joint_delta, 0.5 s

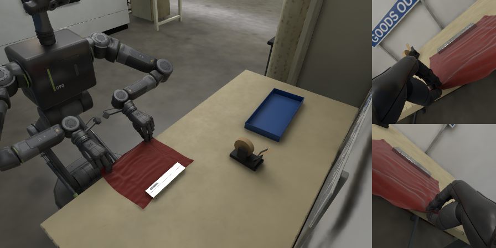R joints 64 43 -91 130 -6 -88 91, 461 -116 813, 44 0 -90, 90 -1 44, 0, tips 16 35 123, 23 46 124, 6 46 123, -9 40 58, -21 40 53. L joints 64 40 -90 129 -5 -90 90, 463 101 816, 44 0 -90, -90 0 -44, 0, tips 16 -34 124, 23 -47 124, 6 -45 125, -10 -40 59, -21 -40 53. Torso joints 224. Base. Camera 1103 -429 1592, -48 60 -64, 78 63 0

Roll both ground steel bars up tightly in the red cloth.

R570498556485617511454500t501511496i498494497m499496498r499503497l500501498 L560496565486611507448500t500487496i498505498m499506497r499499498l500498498 B500500500
